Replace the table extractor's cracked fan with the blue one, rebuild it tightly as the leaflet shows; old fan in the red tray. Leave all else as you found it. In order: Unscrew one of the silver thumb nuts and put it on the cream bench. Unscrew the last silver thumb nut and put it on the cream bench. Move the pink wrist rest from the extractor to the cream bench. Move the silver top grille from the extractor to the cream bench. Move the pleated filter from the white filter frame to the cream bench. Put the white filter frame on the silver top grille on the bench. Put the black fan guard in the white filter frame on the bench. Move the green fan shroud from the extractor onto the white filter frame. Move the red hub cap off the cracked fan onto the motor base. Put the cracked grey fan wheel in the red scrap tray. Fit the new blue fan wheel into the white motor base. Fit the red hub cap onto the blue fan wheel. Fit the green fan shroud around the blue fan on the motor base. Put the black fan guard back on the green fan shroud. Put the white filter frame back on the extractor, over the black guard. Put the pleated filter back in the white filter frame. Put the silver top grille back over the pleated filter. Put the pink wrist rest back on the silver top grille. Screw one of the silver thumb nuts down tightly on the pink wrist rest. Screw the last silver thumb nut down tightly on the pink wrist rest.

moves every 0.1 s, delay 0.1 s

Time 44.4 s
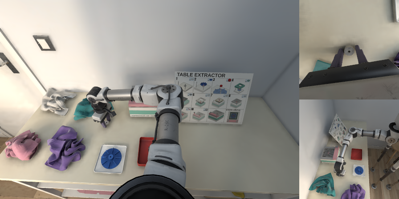C545 R437665368500600500469500405038e519584338 E502546

hold
R500488500
R501476500500502500500
R507468502501514500500
R516467504500527500500
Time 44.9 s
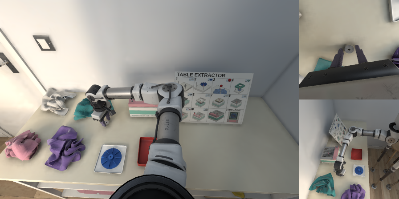C545 R437660368500600500468500405038e520582338 E502546

R527466507500538500500
R535465509500543500503
R540467510500545499500
R542469511499546500500
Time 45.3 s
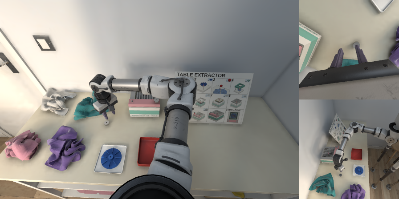C545 R449645371500600501423501437038e533572334 E502546

R543472511499546500500
R545474512499546500500
R546476512500546499500
R548479512500546499500
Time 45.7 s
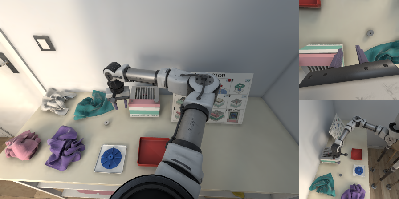C545 R465635374500600501401500488041e543566329 E502546

R549483512500546500500e527490481
R550487513499546500500
R551491513499546500500
R551495513500545499500
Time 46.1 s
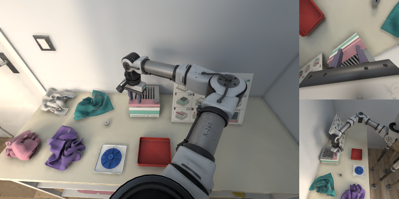C545 R487626380500600500419499558041e556560320 E502546

R550498513500541499500
R546501512500535500500
R535506509500521500500
R522509505500508500500
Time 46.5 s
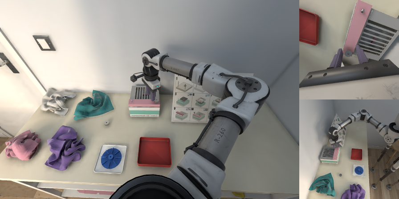C545 R505626384500600501457499590041e562559314 E502546

R509507502
R503503501
hold
hold
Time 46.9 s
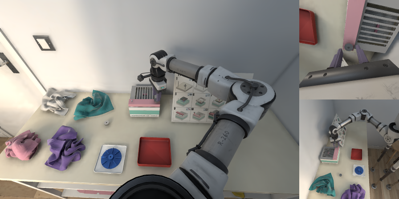C545 R511628386500600501463499593041e564560313 E502546

R500505499
R500511499
R501517499
R500518500
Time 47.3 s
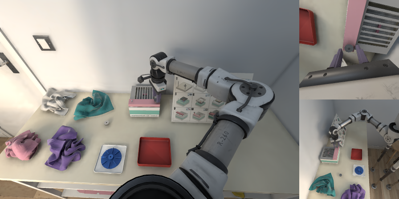C545 R511631385500600501463499593041e564561313 E502546

R500513500
hold
hold
R500500500500500500476
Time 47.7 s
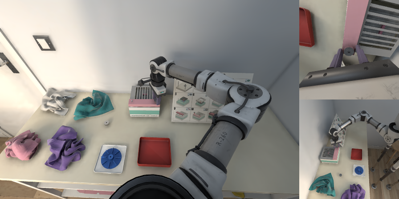C545 R511635385500600501463499593041e564564313 E502546

hold
hold
hold
hold
hold
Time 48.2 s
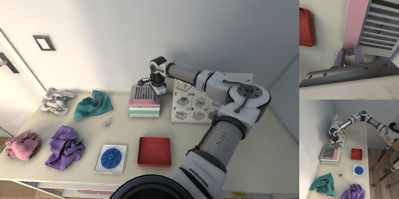C545 R511635385500600500463500593027e564564313 E502546

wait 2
R500499501500496500500
R500499501500492500500
R500499501500487500500
R500499501500483500500
R500499501500478500500
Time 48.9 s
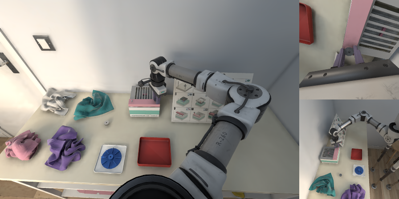C545 R511635385500600500454500589027e564564313 E502546

R500499501500473500500
R500499501500466500500
R500499501501460500500
R500499501501452500500
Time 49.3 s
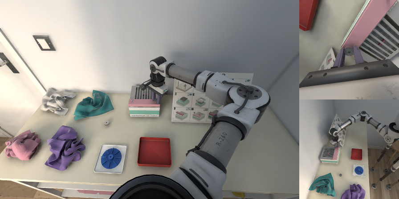C545 R511635385500600500425500567027e564565313 E502546

R500499501501446500500
R500499501501442501500e502508499
R500499501501442501500
R499499501501442501500
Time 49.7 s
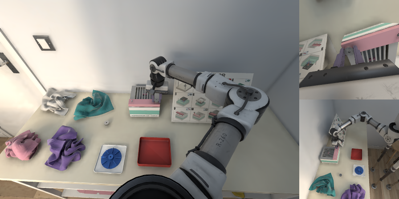C545 R511635385501600500400501501027e564566313 E502546

R499499501500442501500
R499499501500441501500
R499499501500441501500
R499499501500442501500
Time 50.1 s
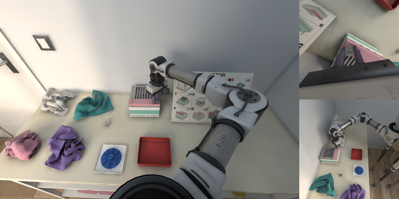C545 R511635385501600500431501427027e565568313 E502546

R499499501500442501500
R499499501500442501500
R499499501500442501500
R499499501500442501500
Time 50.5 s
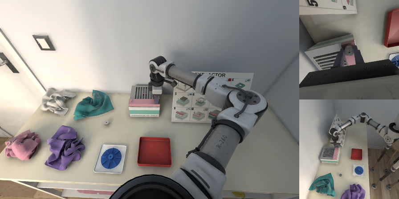C545 R511635385501600501506501400027e565569313 E502546

R499499501500442501500
R499499501500442501500
R499499501499442501500
R499499501499442501500
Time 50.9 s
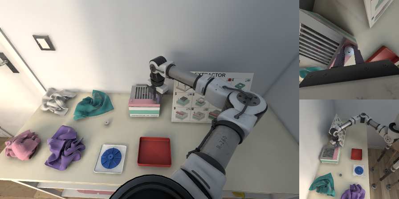C545 R511635385501600501576500435027e565570313 E502546

R499499500500442501500
R499499500500442501500
R499499500500445501511
R499499501500463501500
